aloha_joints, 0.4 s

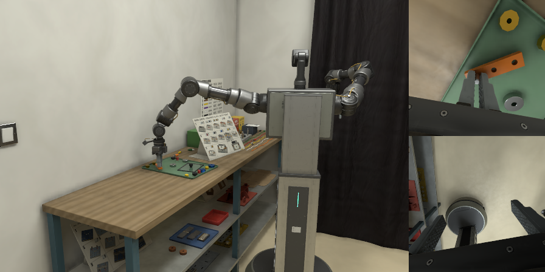R joints 124 28 -124 90 -73 29 148, 568 -273 257, 0 0 -100, 0 -100 0, 110. L joints 44 118 -125 80 -14 29 -28, -68 790 38, 0 0 -100, 100 -9 0, 9. Torso joints 762. Base. Camera -1910 188 612, 96 17 -20, 18 -98 0
[0.769, 2.059, -2.183, 1.400, -0.238, 0.509, -0.484, 0.08, 2.159, 0.481, -2.159, 1.578, -1.278, 0.513, 2.589, 1.00, 0.762, 0.000, 0.000, 0.000]

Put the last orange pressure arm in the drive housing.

[0.506, 2.181, -1.828, 1.529, -0.348, 0.562, -0.475, 0.00, 2.158, 0.478, -2.160, 1.575, -1.278, 0.514, 2.589, 1.00, 0.762, 0.000, 0.000, 0.000]
